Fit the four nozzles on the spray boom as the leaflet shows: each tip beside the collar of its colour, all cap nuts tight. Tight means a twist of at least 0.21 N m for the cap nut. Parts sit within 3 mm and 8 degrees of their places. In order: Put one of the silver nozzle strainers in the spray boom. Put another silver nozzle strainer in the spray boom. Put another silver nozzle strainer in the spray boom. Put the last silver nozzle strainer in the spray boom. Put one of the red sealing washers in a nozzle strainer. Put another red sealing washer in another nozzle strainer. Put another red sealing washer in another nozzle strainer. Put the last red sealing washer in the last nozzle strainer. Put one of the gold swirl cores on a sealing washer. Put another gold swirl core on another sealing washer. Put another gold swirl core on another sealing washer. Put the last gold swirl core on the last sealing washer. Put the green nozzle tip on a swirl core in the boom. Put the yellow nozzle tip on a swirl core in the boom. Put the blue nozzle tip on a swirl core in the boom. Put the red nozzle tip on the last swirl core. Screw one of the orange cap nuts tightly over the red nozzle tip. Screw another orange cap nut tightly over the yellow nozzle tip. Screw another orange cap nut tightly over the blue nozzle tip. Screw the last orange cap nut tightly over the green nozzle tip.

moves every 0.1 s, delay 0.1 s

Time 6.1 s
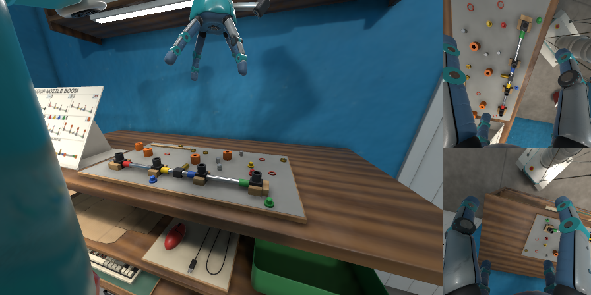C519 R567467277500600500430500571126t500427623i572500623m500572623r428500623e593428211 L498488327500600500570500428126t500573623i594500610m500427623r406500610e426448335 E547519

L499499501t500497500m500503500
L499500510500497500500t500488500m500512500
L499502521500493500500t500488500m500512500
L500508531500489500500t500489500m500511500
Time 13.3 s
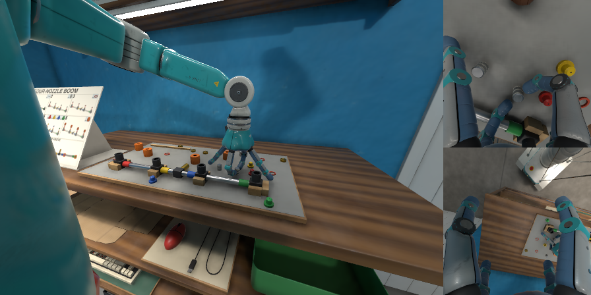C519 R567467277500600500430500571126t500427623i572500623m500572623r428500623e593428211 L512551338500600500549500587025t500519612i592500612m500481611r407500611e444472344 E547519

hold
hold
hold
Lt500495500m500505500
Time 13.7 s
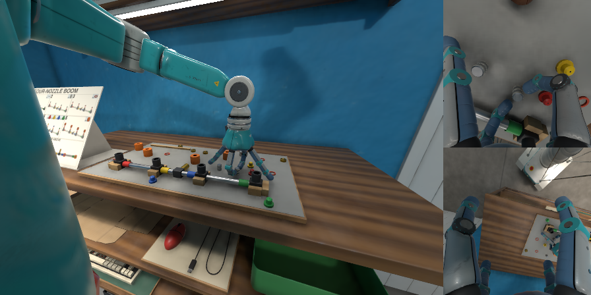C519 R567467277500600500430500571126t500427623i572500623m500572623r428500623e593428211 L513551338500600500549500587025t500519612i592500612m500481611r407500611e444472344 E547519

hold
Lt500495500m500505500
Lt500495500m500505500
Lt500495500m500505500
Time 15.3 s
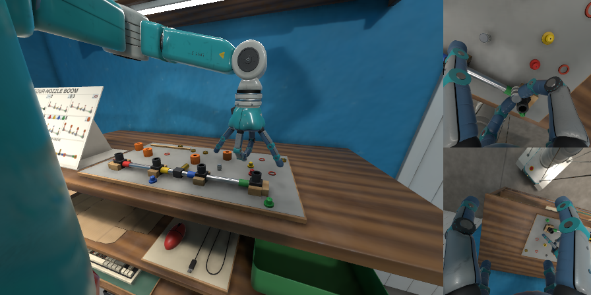C519 R567467277500600500430500571126t500427623i572500623m500572623r428500623e593428211 L517536330500600500549500587009t500511611i585500617m500488611r414500617e446466343 E547519

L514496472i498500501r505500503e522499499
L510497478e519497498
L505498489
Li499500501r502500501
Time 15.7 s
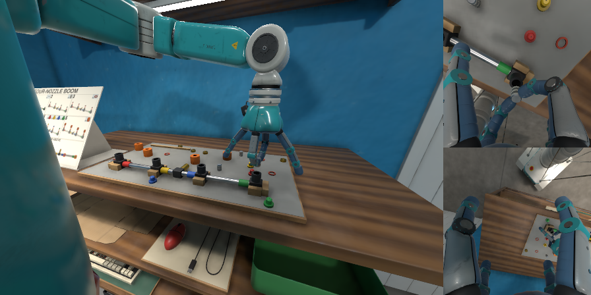C519 R567467277500600500430500571126t500427623i572500623m500572623r428500623e593428211 L523535319500600500549500587009t500511611i582500619m500488611r418500619e455466343 E547519

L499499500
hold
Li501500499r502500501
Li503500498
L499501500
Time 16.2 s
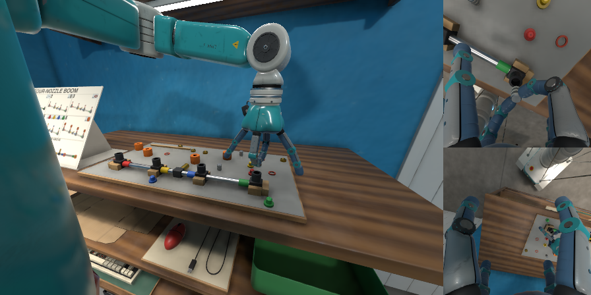C519 R567466277500600500430500571126t500427623i572500623m500572623r428500623e593428211 L523535319500600500549500587009t500511611i582500619m500488611r420500620e455465343 E547519

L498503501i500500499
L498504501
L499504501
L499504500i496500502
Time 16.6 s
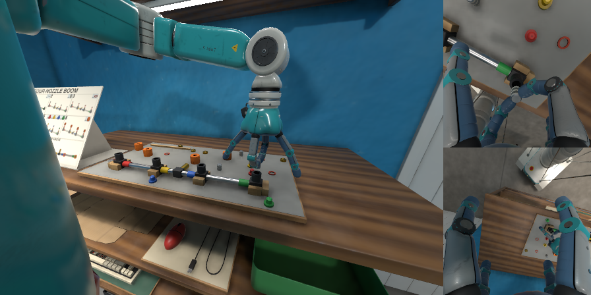C519 R567466277500600500430500571126t500427623i572500623m500572623r428500623e593428211 L522536320500600500549500587009t500511611i583500618m500488611r421500620e455466343 E547519

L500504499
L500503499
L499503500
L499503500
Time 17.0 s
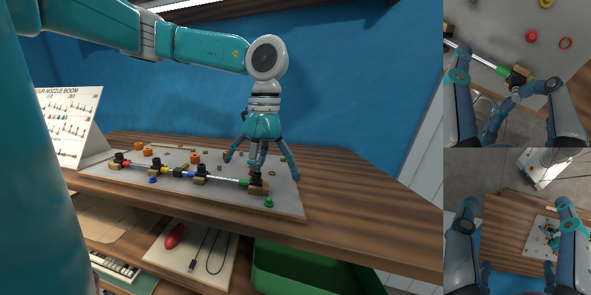C519 R567466277500600500430500571126t500427623i572500623m500572623r428500623e593428211 L522538320500600500549500587009t500511611i579500620m500488611r421500620e455467343 E547519

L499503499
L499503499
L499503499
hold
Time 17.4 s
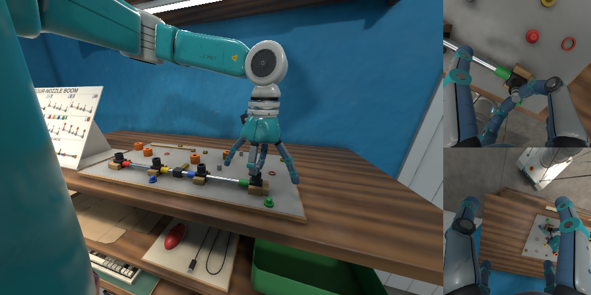C519 R567466277500600500430500571126t500427623i572500623m500572623r428500623e593428211 L522540320500600500549500587009t500511611i579500620m500488611r421500620e455468343 E547519

hold
hold
Lt500498499m500503498
Lt500499500m500501500
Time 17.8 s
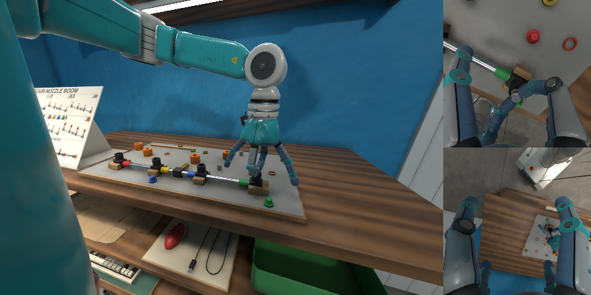C519 R567466277500600500430500571126t500427623i572500623m500572623r428500623e593428211 L522541320500600500549500587009t500511611i579500620m500488611r421500620e455469343 E547519

Lt500501500m500499500
Lt500503500m500497500
Lt500504499m500496499
Lt500507500i504500498m500494500r496500498
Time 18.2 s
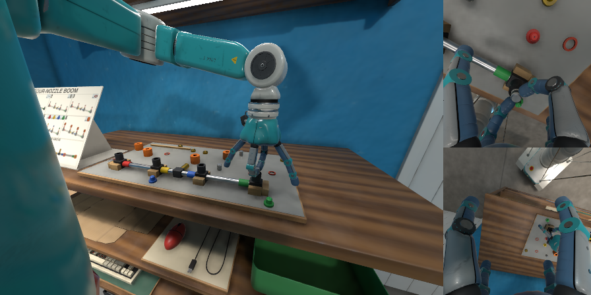C519 R567466277500600500430500571126t500427623i572500623m500572623r428500623e593428211 L522541320500600500549500587013t500513612i579500620m500486611r421500620e455469343 E547519

Lt500505500i510500494r490500494
Lt500503500i511500493m500497500r489500493
Li511500492r489500493
Li509500494r491500493
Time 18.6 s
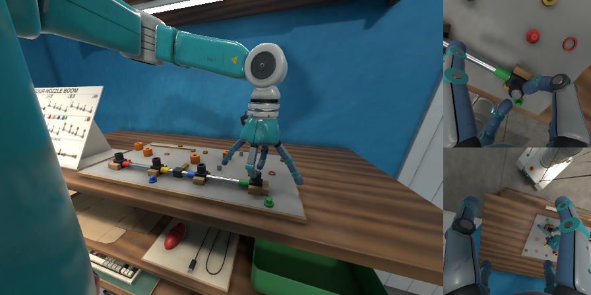C519 R567466277500600500430500571126t500427623i572500623m500572623r428500623e593428211 L522541320500600500549500587024t500519611i587500615m500481611r412500615e455469343 E547519

L499496501500499500500
L499490504500498500500i504500497r496500496
L499487511500497500500i502500498
L499489522500495500500
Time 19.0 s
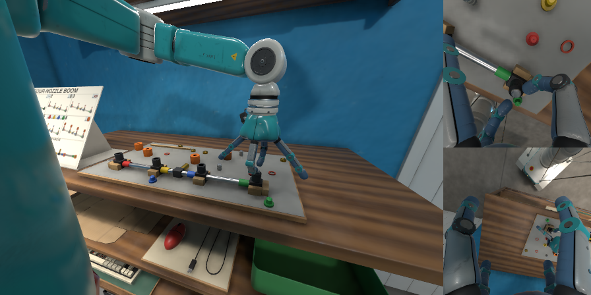C519 R567466277500600500430500571126t500427623i572500623m500572623r428500623e593428211 L522538321500600500547500588024t500519611i595500610m500481611r405500610e455468343 E547519

L498493533500495500500r499500499
L497496543500494500500
L497498547501494500500
L497499548501495500500
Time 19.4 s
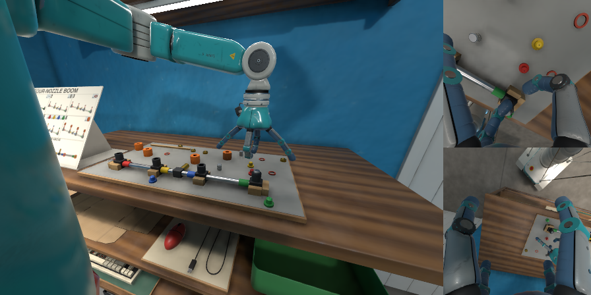C519 R567466277500600500430500571126t500427623i572500623m500572623r428500623e593428211 L521536337500600500540500592024t500519611i596500609m500481611r404500609e451467343 E547519

L497499548500495500500
L497499548500494500500
L497500547501494500500
L497502546501495500500
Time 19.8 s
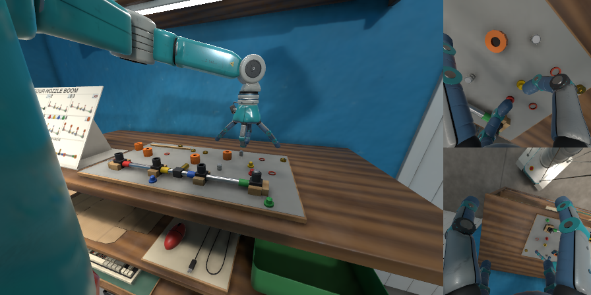C519 R567466277500600500430500571126t500427623i572500623m500572623r428500623e593428211 L520537358500600499532501595024t500519611i596500608m500481611r404500608e450468343 E547519

L497506540501495500500
L498513528501496500500
L498513516501497500500
L499507506
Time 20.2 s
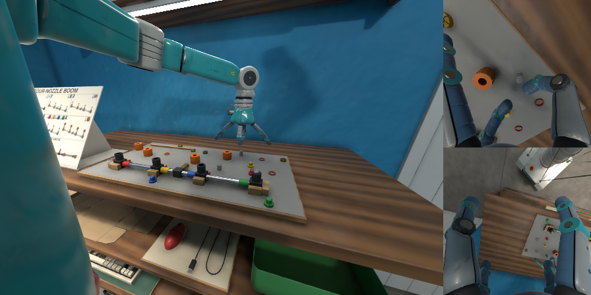C519 R567467277500600500430500571126t500427623i572500623m500572623r428500623e593428211 L519541373500600500526501597024t500519611i596500608m500481611r404500608e453472344 E547519

hold
hold
hold
L501504498
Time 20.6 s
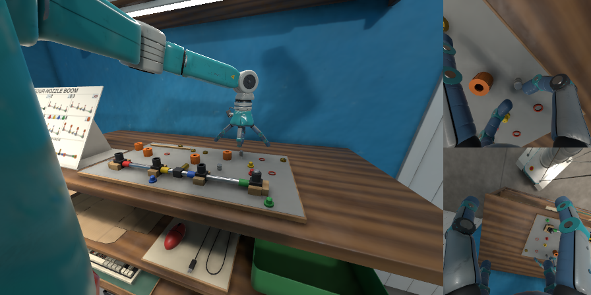C519 R567466277500600500430500571126t500427623i572500623m500572623r428500623e593428211 L519542374500600500525500597024t500519611i596500608m500481611r404500608e454473344 E547519

L502510497
L501514498
L500513499
L499509499
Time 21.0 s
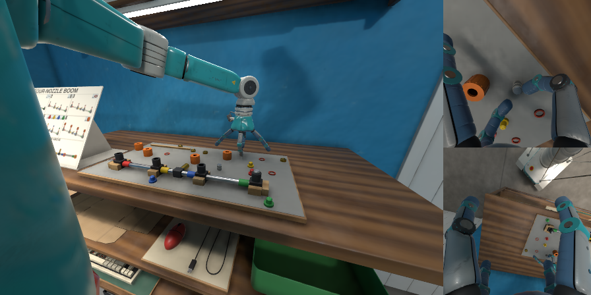C519 R567467277500600500430500571126t500427623i572500623m500572623r428500623e593428211 L519547373500600500525500597024t500519611i596500608m500481611r404500608e455475344 E547519

L499506499
hold
L500500500
hold
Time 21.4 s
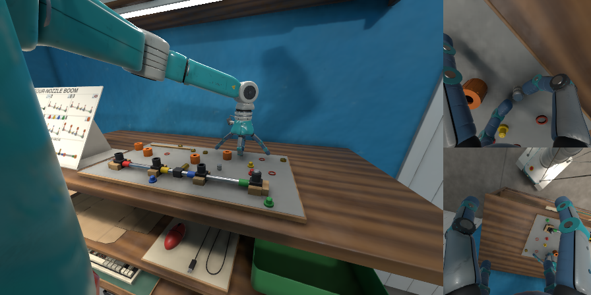C519 R567466277500600500430500571126t500427623i572500623m500572623r428500623e593428211 L519550373500600500525500597024t500519611i596500608m500481611r404500608e456477344 E547519

hold
Lt500496500m500504500
Lt500495500m500505500
Lt500495500
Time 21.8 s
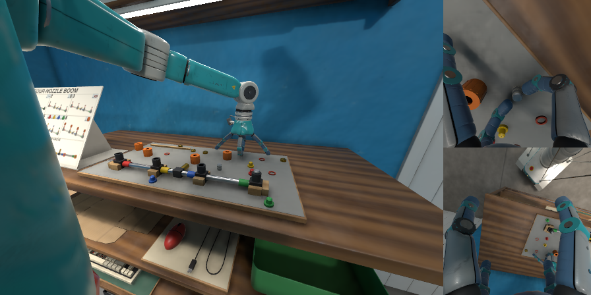C519 R567466277500600500430500571126t500427623i572500623m500572623r428500623e593428211 L520550373500600500525500597021t500517611i596500608m500483611r404500608e456477344 E547519

Lt500495500m500505500
Lt500496500m500505500
Lt500495500m500505500
Lt500499499m500502499
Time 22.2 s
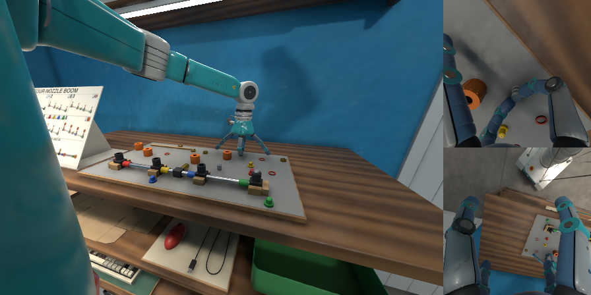C519 R567466277500600500430500571126t500427623i572500623m500572623r428500623e593428211 L520550373500600500525500597011t500512612i596500608m500487612r404500608e456477344 E547519

Lt500498497i497500503m500505496r501500501
L499497499t500497496i495500504m500506495r503500503
L499491498t500495497i495500504m500507496r505500504
L498484497t500496498i495500504m500506497r505500504
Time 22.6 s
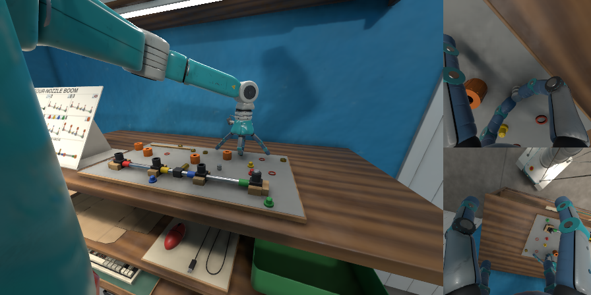C519 R567467277500600500430500571126t500427623i572500623m500572623r428500623e593428211 L519550373500600500525500597010t500512611i593500611m500488611r405500610e456477344 E547519

L495478492i495500504r505500504
L489475485i495500504r505500504e483481501
L482475474i494500504r506500504
L476478465i494500504r506500504
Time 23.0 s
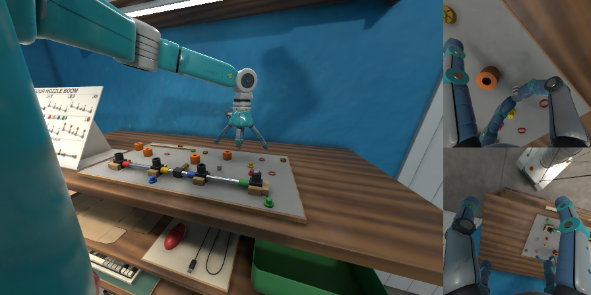C519 R567467277500600500430500571126t500427623i572500623m500572623r428500623e593428211 L516541369500600501525500597009t500511611i588500615m500488611r411500614e451472344 E547519

L472484459499500500500r506500504
L470489458i496500502r506500503
L469494456r505500503
L470496456
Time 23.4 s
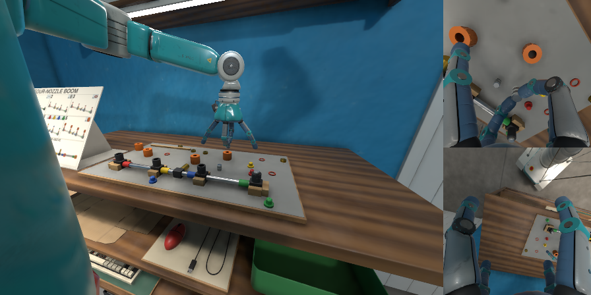C519 R567467277500600500430500571126t500427623i572500623m500572623r428500623e593428211 L505535352500600501525500597009t500511611i582500619m500488611r418500619e436465342 E547519

L471498458i498500501r502500501
L473499461
L478499468
L483498475
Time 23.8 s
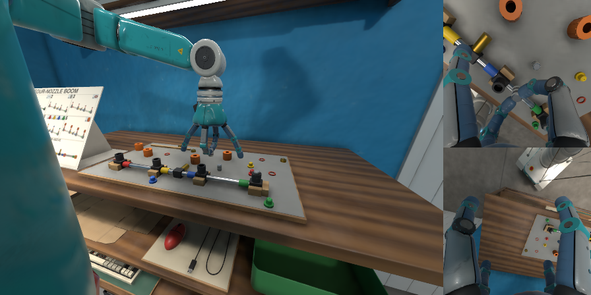C519 R567467277500600500430500571126t500427623i572500623m500572623r428500623e594428211 L493535334500600501525499597009t500511611i580500620m500488611r421500620e424462338 E547519

L490498486
L496499495
hold
hold
